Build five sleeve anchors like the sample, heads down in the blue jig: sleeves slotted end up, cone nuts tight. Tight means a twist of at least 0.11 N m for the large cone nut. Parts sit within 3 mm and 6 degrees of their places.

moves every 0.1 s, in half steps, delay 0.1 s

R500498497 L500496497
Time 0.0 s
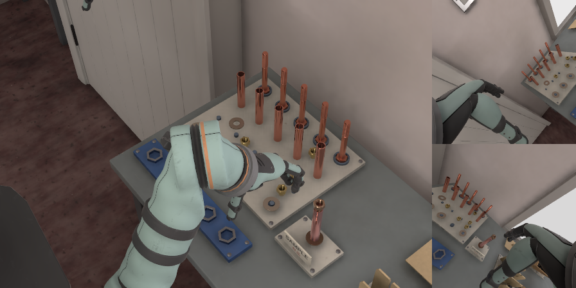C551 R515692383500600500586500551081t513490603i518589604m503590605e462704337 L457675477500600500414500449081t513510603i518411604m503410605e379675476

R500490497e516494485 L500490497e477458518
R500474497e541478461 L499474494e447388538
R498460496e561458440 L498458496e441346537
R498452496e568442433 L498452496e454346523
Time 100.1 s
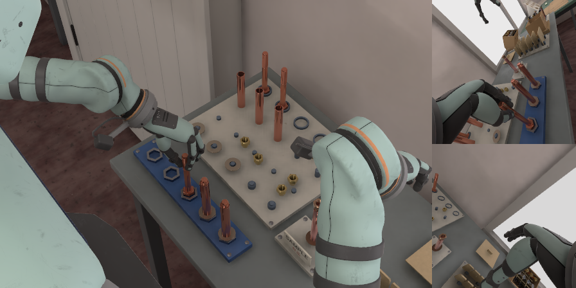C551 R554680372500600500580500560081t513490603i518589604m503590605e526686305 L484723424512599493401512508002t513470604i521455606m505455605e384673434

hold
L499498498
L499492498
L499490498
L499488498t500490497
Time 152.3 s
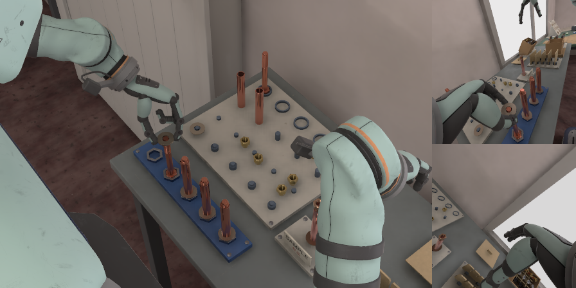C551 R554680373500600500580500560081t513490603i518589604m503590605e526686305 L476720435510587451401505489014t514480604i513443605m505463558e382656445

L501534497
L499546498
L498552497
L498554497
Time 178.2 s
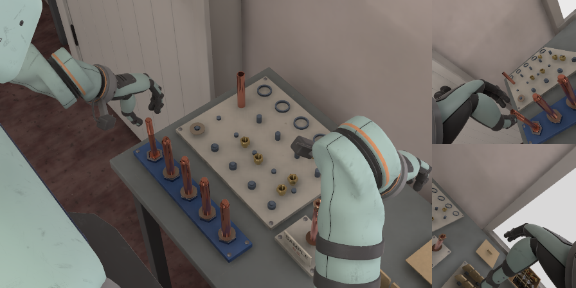C551 R554680373500600500580500560081t513490603i518589604m503590605e527686305 L467716446513599504430512430026t513480605i520440606m505444605e376652443

Lt501525498i496477497m500513465
Li495487496m501504477
Lt500510498m501502490
Li498497499m501501494
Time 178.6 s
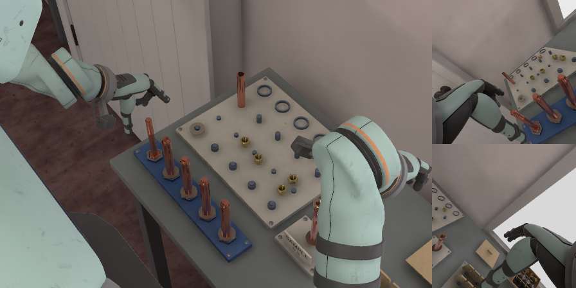C551 R554680373500600500580500560081t513490603i518589604m503590605e527686305 L467716446513599504430512430056t513507604i515414605m505462568e376652443

hold
L501490497499502498500t500494501i500506500m500500497
L504478503498504497500t500489501i500512501
L516476512494512497500t500485501
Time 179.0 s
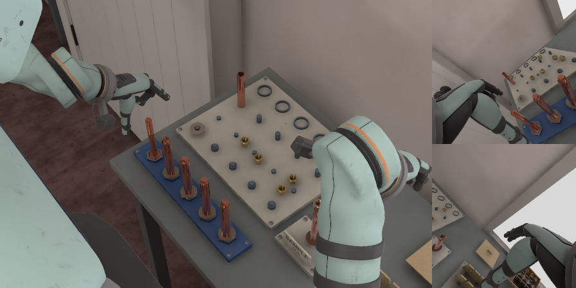C551 R554680373500600500580500560081t513490603i518589604m503590605e527686305 L468715446514599504430512430059t513510604i513413605m505463563e376652443

L532484524487522493500t500487500i500511500
L542496534482530489500t500488500i500512500
L546510536481532490500t500497500i500503500
L542524534479532491500t500494500i500505500m500500499
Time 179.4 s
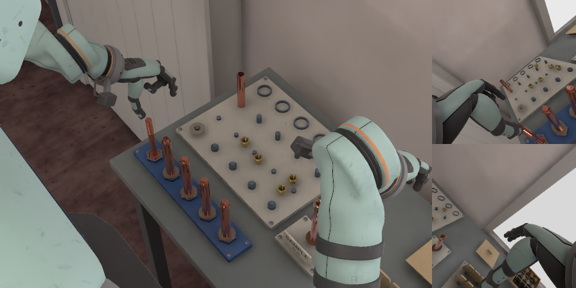C551 R554680373500600500580500560081t513490603i518589604m503590605e527686305 L474713450518598493420510441035t513494604i513429605m505463562e379644448

L539534529479532491500t500499500i500502500m499500500e569468537
L534534520482528492500t500497500i500505500m500500501e590454541
L524526514487520493500t500496500i500503500m500500501
L517522509491514496500t500497500i500503500m501500500
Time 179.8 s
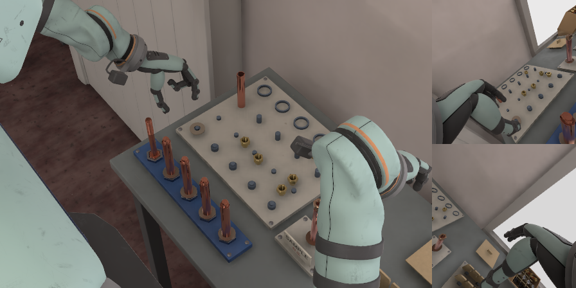C551 R554680373500600499580500560081t513490603i518589604m503590605e526687305 L483721456520594473409508459029t513490605i513434605m505464562e394638455

L510518513493512499500t500499500i500501500e612444520
L507518517493514499500t500499500i500502500e599466509
L511532515488520500500t500499500i500499500e596508499
L513550511484526500500e593546489
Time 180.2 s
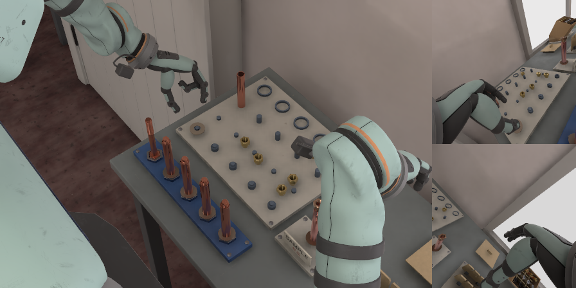C551 R554680373500600500580500560081t513490603i518589604m503590605e526686305 L486725460520592465405508468025t513487605i513436605m506464562e416627460

L511554508484524500500i500499500e568564482
L505550502489518501500e538568481
L499534498494508501500e515552487
L498518497e502528492
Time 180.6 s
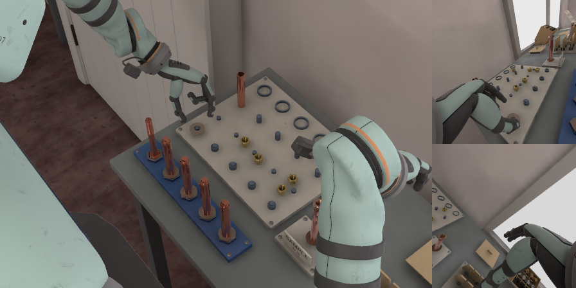C551 R554681373500600500580500560081t513490603i518589604m503590605e526687305 L488737462512587452401505485025t513487605i513435605m506464562e431639457

hold
hold
hold
L500498500
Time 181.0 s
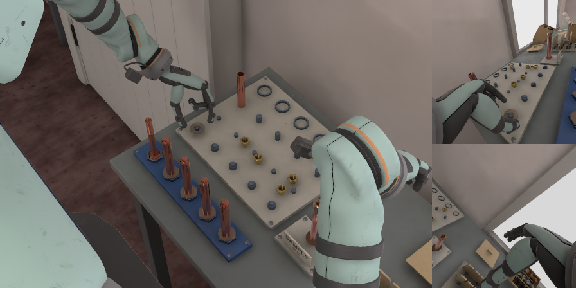C551 R554680373500600500580500560081t513490603i518589604m503590605e526687305 L488740462512586451401505485025t513487605i513435605m506464562e431643456

hold
hold
L500506496
L500518496503502501500
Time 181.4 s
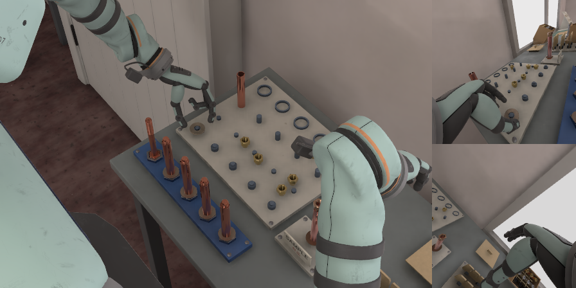C551 R554680373500600500580500560081t513490603i518589604m503590605e526687305 L488740462512586451401505485025t513487605i513435605m506464562e431643456

L498520497
L499514498
L501506497
L499500498
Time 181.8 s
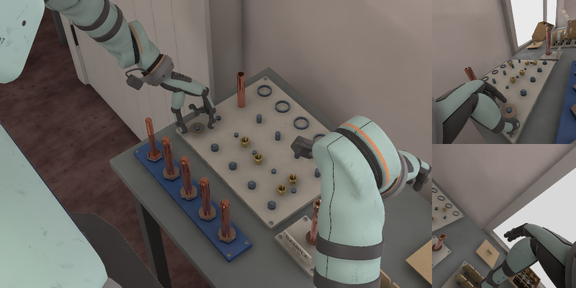C551 R554680373500600500580500560081t513490603i518589604m503590605e526687305 L488744462511587451401505486025t513487605i513435605m506464562e432647454

hold
Lt498499500
Lt498497500i500503500
Lt499495500i500505500
Li500505500
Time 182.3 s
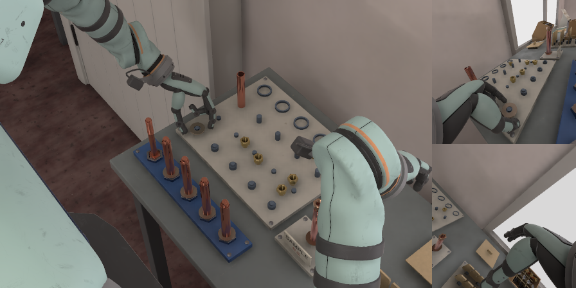C551 R554680373500600500580500560081t513490603i518589604m503590605e526687305 L488744462511587452401505486024t514486605i513436606m506464562e432648454

Li500505500
Lt498495500i500506500
Lt498495500i500506500
Lt498495500i500506500
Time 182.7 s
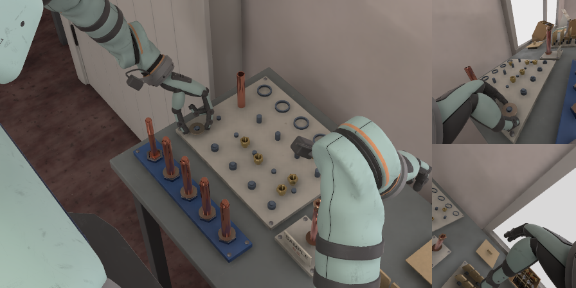C551 R554680373500600500580500560081t513490603i518589604m503590605e526687305 L488744462511587452401505486017t515483605i513443606m506464562e432648454

Lt498494500
Lt498496499i500504499
Lt498495498i501505498m500500498
Lt498493498i501507498m500500497
hold
Lm500500497
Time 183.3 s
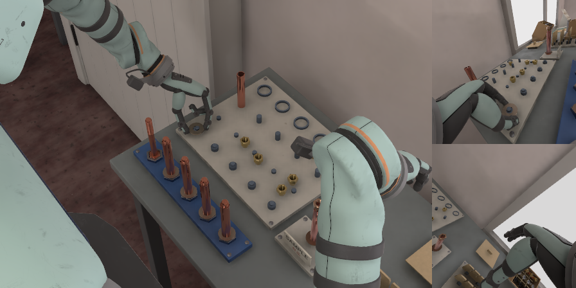C551 R554680373500600500580500560081t513490603i518589604m503590605e526687305 L488744462511587452401505486015t515482604i513445605m506463561e432648454

hold
hold
L501498497
L503496498
L503492498
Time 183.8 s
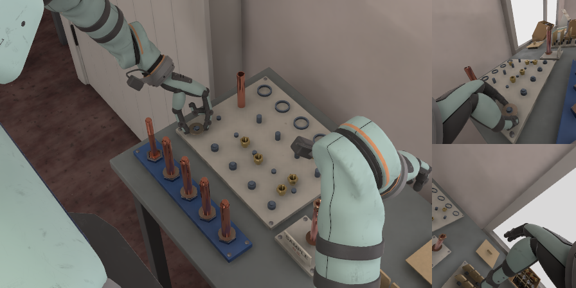C551 R554680373500600500580500560081t513490603i518589604m503590605e526687305 L488744462511587452401505486015t514482604i513446605m506463558e432648454

L501486497
L499474498
L497458495
L490436490t502493500m499500499
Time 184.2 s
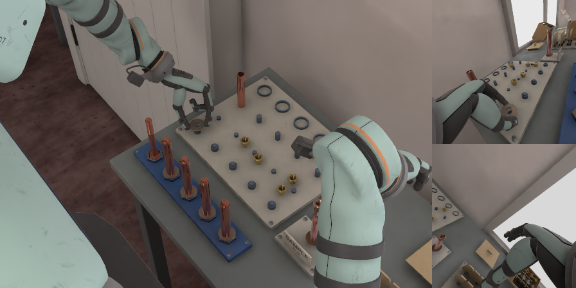C551 R554680373500600500580500560081t513490603i518589604m503590605e526687305 L488741462511587452401505486015t513482604i513446605m506463558e432645455

L480418484499502498500
L468412476e445420517
L458412466498504501500e435422511
L446420457e431430504
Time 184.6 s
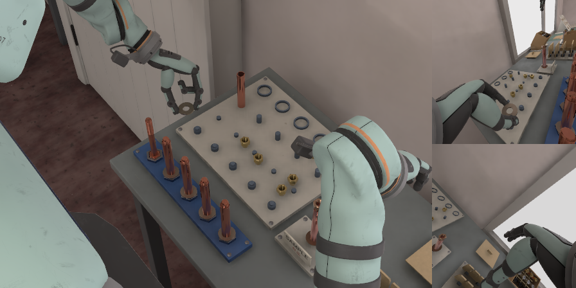C551 R554680373500600500580500560081t513490603i518589604m503590605e526687305 L483724458512587452401506486015t514482605i513446605m505463557e423629459

L439434452e427442500
L441456455497504499500e434466493
L452480463
L471502477
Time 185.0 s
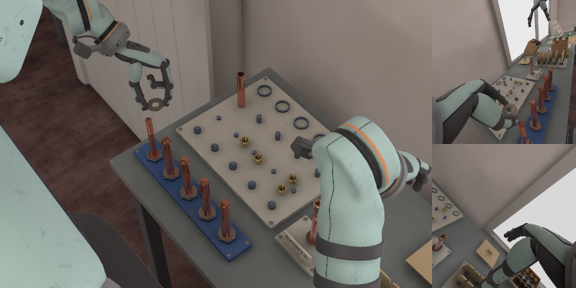C551 R554680373500600500580500560081t513490603i518589604m503590605e526686305 L471713449511587451401506488015t514482605i513446605m505463557e406617459

L487514489
L497514495
L500508496
L498502497
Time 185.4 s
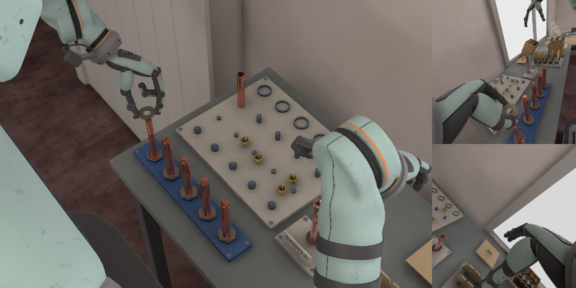C551 R554680373500600500580500560081t513490603i518589604m503590605e527686305 L468715447510586451401505489015t514482605i513446605m505463557e403618459

hold
L499498498
hold
hold
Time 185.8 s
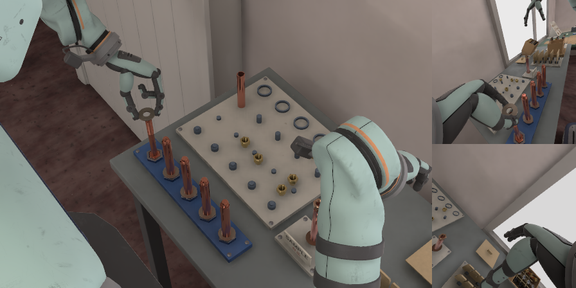C551 R554680373500600500580500560081t513490603i518589604m503590605e526686305 L468716447510586451401505489015t514482605i513446605m505463557e404619459

hold
L501502497
L500506496
L500508496
L501508497
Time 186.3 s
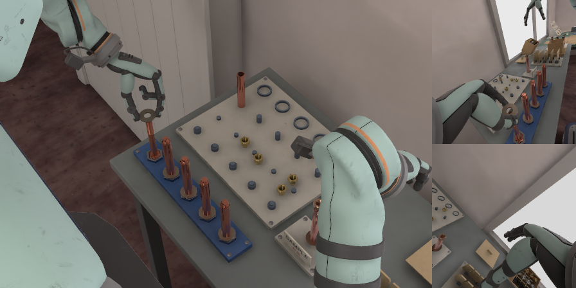C551 R554680373500600500580500560081t513490603i518589604m503590605e527686305 L468717447510586450401505489015t514482605i513446605m505463557e404620459

L499508498
L498508497
L501512497
L501520497
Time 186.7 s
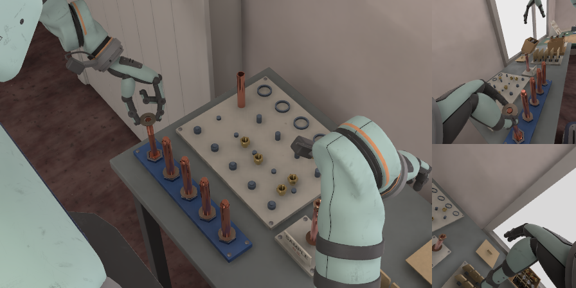C551 R554680373500600500580500560081t513490603i518589604m503590605e526686305 L468720447510586450401505489015t514482605i513446605m505463557e405622459

L499534498
L499546498
L501552497
L499552498
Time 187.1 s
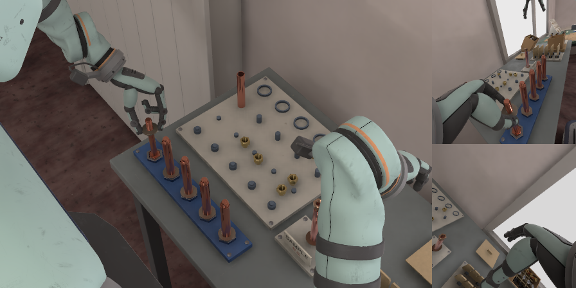C551 R554680373500600500580500560081t513490603i518589604m503590605e526686305 L468728447510586450401505489015t514482605i513446605m505463557e407629459

L499552498
L498550497
L500536496
L499522498
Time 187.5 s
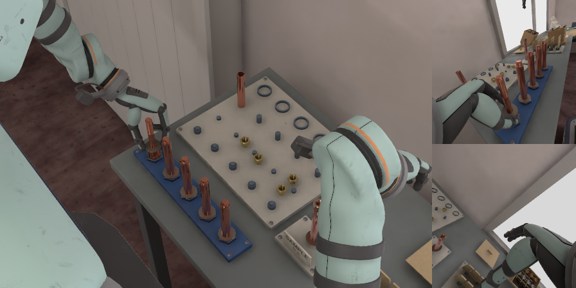C551 R554680373500600500580500560081t513490603i518589604m503590605e526686305 L468740447510586450401505489015t514482605i513446605m505463557e410639458

L499512498
L499506498
L501500497
hold
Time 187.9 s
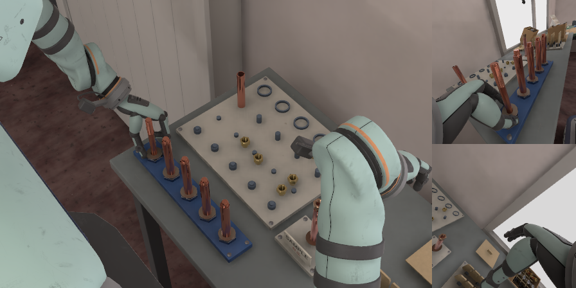C551 R554680373500600500580500560081t513490603i518589604m503590605e526686305 L468744447510586450401505489015t515482605i513446605m505463557e411643457

hold
Lt500494499i500504499
L499496498t500498500i500501500
Lt500501500i500499500
L500494500t500502500i500499500
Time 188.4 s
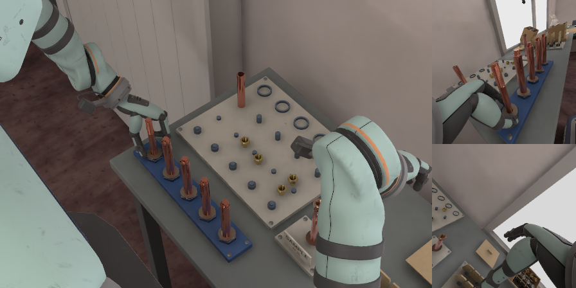C551 R554680373500600500580500560081t513490603i518589604m503590605e527686305 L468744447510586451401505489015t515482605i513445606m505463557e411643457

L500486504t500502500i500498500
L497474511t500503500i500498500
L492450523t500505500i500493500m500500501
L493428536503498501500t499504499i500492499m500500502
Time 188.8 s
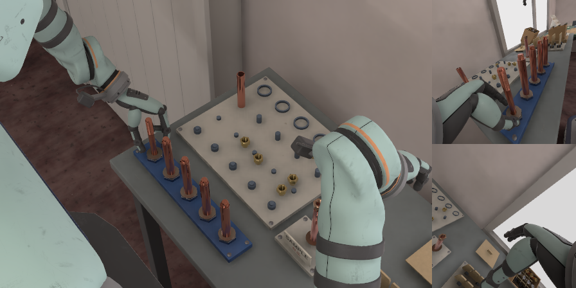C551 R554680373500600500580500560081t513490603i518589604m503590605e526686305 L468740449510586451401505489019t515485605i513443606m505463557e411641458

L501418543505488502500t498501499m500499503
L513416548509476504500i500496500m500500504
L534424548512470505500
L553436546513468507500
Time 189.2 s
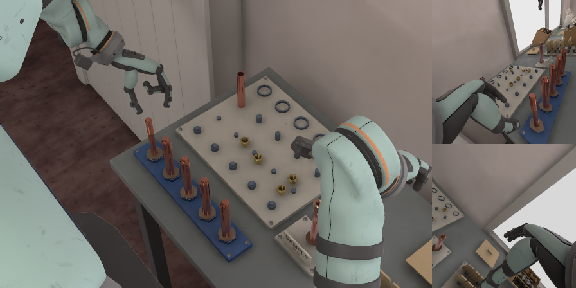C551 R554680373500600500580500560081t513490603i518589604m503590605e526686305 L470723460514589457403504477025t513487605i513435605m505463561e406626459

L570450543513466507500
L583462541513464507500
L590478534512466509500
L595488530512466509500
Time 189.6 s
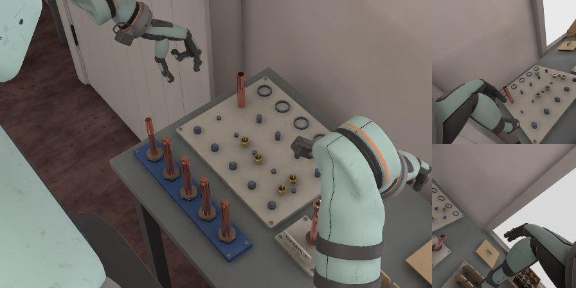C551 R554680373500600500580500560081t513490603i518589604m503590605e527686305 L486714470519593470412502453025t513487604i513435606m505463562e409620459

L594500525512466509500
L590510521510468510500
L570520514507478508500
L548524508505488504500
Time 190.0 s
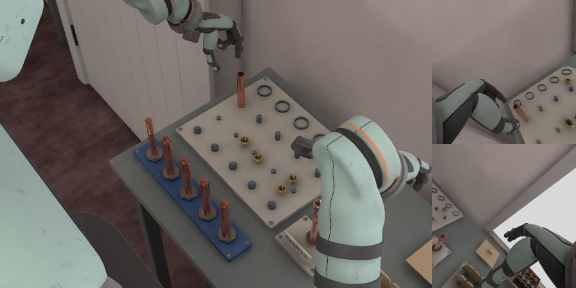C551 R554680373500600500580500560081t513490603i518589604m503590605e526686305 L506715476517597480425500434025t513487604i513435606m505463562e423624460

L522522502
L505516497
hold
L499500498
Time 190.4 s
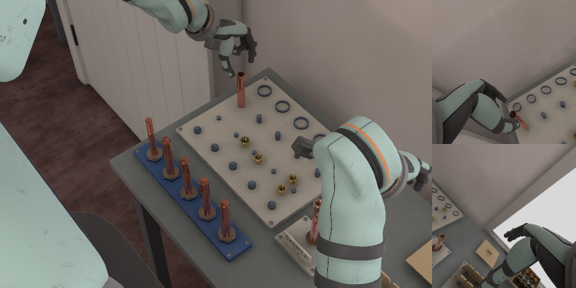C551 R554680373500600500580500560081t513490603i518589604m503590605e526686305 L510720477516597482428500431025t513487604i513435606m505463562e430629458

hold
hold
hold
hold
L498506497t500495500i500505500
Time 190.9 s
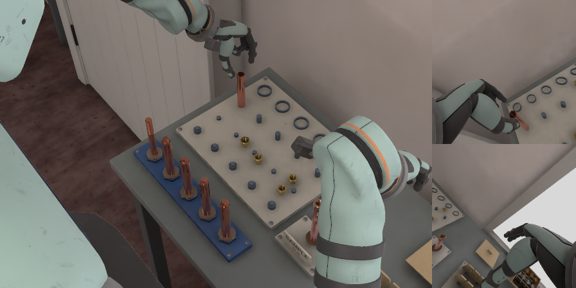C551 R554680373500600500580500560081t513490603i518589604m503590605e526686305 L510720478516597482427500431025t513487604i513435606m505463562e430630458

L496518497
L498528497t500498500i500502500
L501532497t500495499i500504499m500500499
L501526497t500499500i500502500m500500501
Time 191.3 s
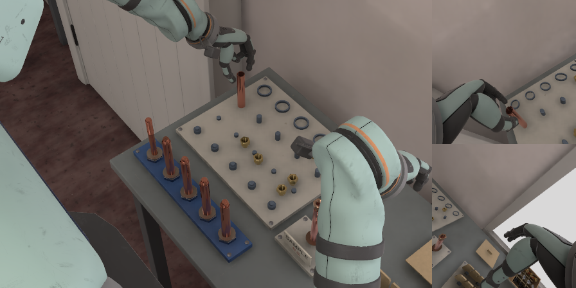C551 R554680373500600500580500560081t513490603i518589604m503590605e526686305 L510725477516597482427500431019t513483604i513438606m505463562e431634458

L498516497t500496499i500505499m500500499
L498506497t500498500m500500498
Lt499500500i500501500m500500501
Li500498501
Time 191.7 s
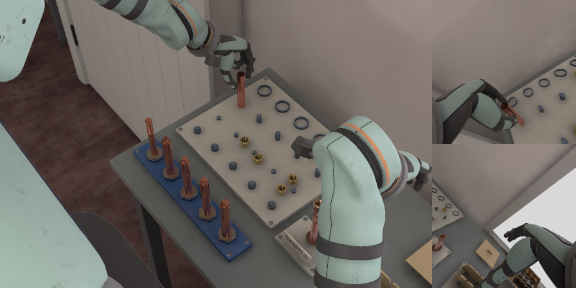C551 R554680373500600500580500560081t513490603i518589604m503590605e526686305 L510729478516597482427500431014t513480604i513443605m505464560e431638457

Lm500500502
Lt500499500i500502500
Lt500496501i499506500
hold
Lt500496500i500506500
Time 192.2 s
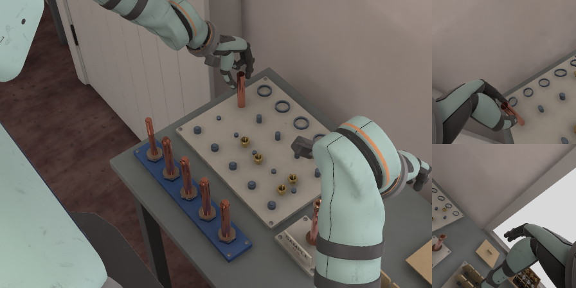C551 R554680373500600500580500560081t513490603i518589604m503590605e526686305 L510729478516597482427500431013t513479605i513444606m505464562e431638457

Lt500494500i501507500
Lt500494500i501507500
Lt500495500i501506500
Lt500497499i500504499
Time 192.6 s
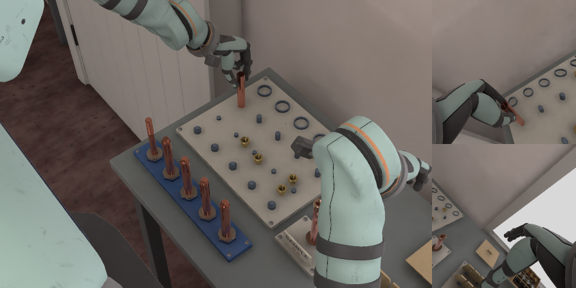C551 R554680373500600500580500560081t513490603i518589604m503590605e526686305 L510729478516597482427500431005t513475605i513449606m505464562e431638457

Lt501493498i501508497m500500498
Lt501491497i502509496m500500497
hold
Lt501489497i502510497m500500497
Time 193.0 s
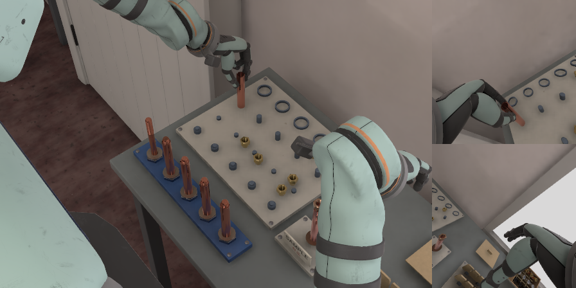C551 R554680373500600500580500560081t513490603i518589604m503590605e526686305 L510729478516597482427500431004t513474605i514451606m505464560e431638457

Lm500500497
hold
hold
L501484497m500500497
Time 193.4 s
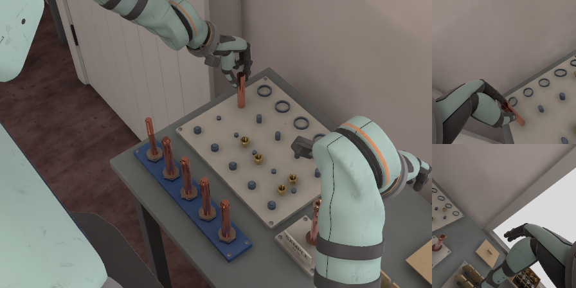C551 R554680373500600500580500560081t513490603i518589604m503590605e526686305 L510729478516597482427500431004t513474605i514451606m505463557e431638457

L499466498
L494442494500502500500
L489420488500506500500m500500498
L474408478500512500500
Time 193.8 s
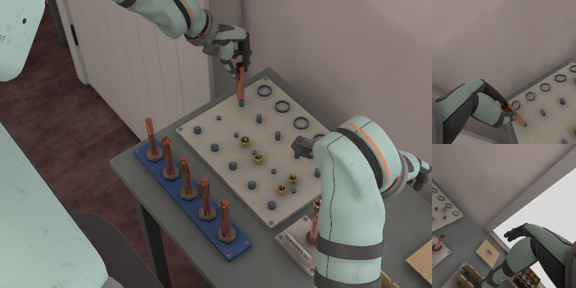C551 R554680373500600500580500560081t513490603i518589604m503590605e526686305 L509720477516597483427500432004t513474605i514451606m505463555e429632458

L459406468500514500500
Re503498501 L445416455498516501500m500499499e443422500
L434428448498516501500e435432495
L427442443498516501500e428448490
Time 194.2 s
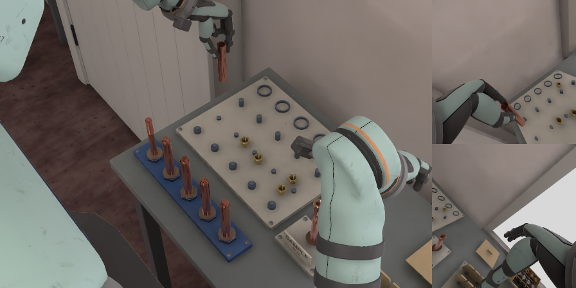C551 R554680373500600500580500560081t513490603i518589604m503590605e526686305 L500702470515597481420500440004t513474605i514451606m505463553e418616460

L421452437498516501500e425458485
L417464434498516501500
L417474434498516501500
L422490438498514501500
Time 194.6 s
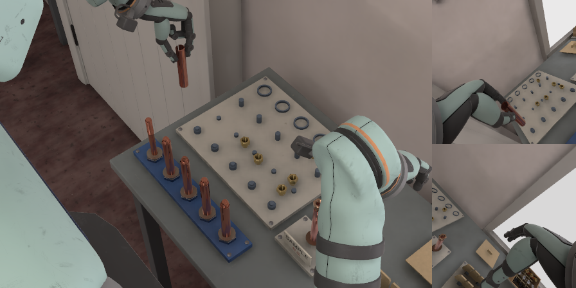C551 R554680373500600500580500560081t513490603i518589604m503590605e527686305 L482693457512597480414500449005t513474605i514451606m505462553e400606456

L434502448498512501500
L460512465
L480520481
L493516492
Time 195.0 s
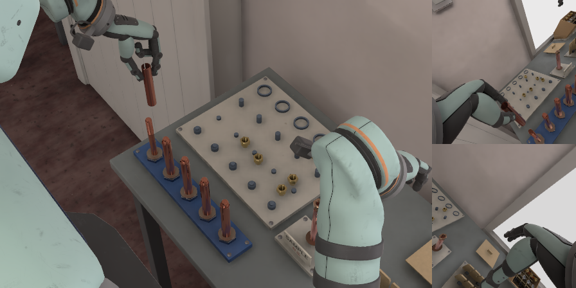C551 R554680373500600500580500560081t513490603i518589604m503590605e527686305 L470694448511597479411500455005t513474605i514451606m505462553e387606452

L498508497
L501502497
L500500496t502490497
L498498497
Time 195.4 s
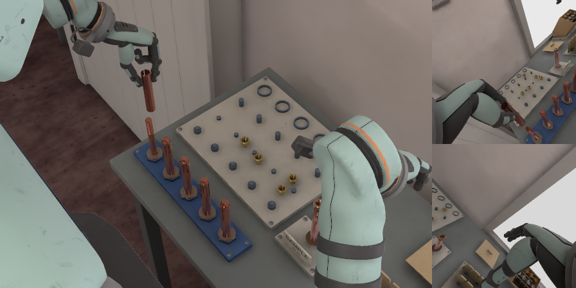C551 R554680373500600500580500560081t513490603i518589604m503590605e527686305 L470696448510597478411500455005t513474605i514451606m505462553e388607453

hold
hold
hold
L493502492
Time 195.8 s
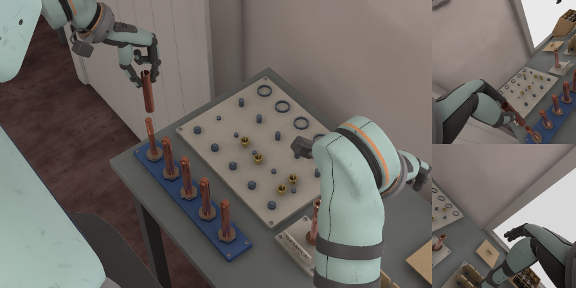C551 R554680373500600500580500560081t513490603i518589604m503590605e527686305 L470697448510597478411500455005t514474605i514451606m505462553e388607453

L489506488
L490510490
L494512494
L501512497
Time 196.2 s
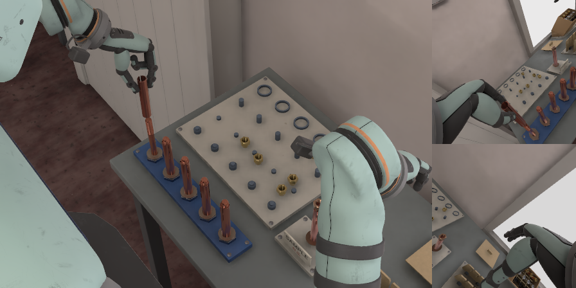C551 R554680373500600500580500560081t513490603i518589604m503590605e527686305 L468699447510597478411500455005t514474605i514451606m505462553e387608452

L501510497
L501506497
L499506498
L498504497
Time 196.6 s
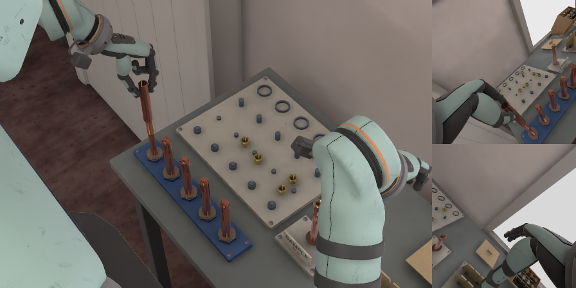C551 R554680373500600500580500560081t513490603i518589604m503590605e527686305 L468702447510597478411500455005t514474605i514451606m505462553e388610453

L498504497
hold
hold
hold
L500506496
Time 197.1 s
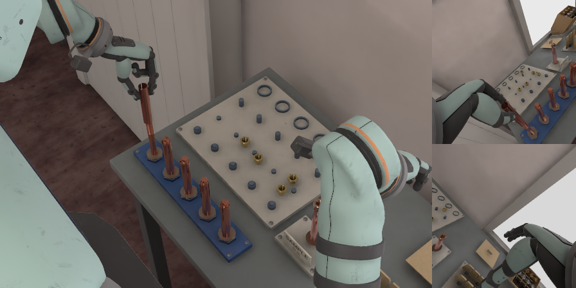C551 R554680373500600500580500560081t513490603i518589604m503590605e527686305 L468703447510597478411500455005t514474605i514451606m505462553e388611454

L500518496
L498532497
L498544497502500499500
L498550497
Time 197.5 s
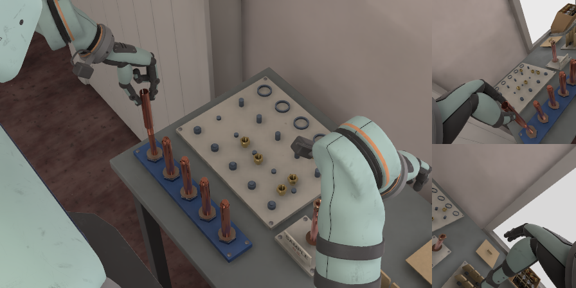C551 R554680373500600500580500560081t513490603i518589604m503590605e527686305 L468707447510597478411499455005t514474605i514451606m505462553e390615455

L498550497501500497500
L498548497
L500546496502500499500e516540505
L501536497e511530503
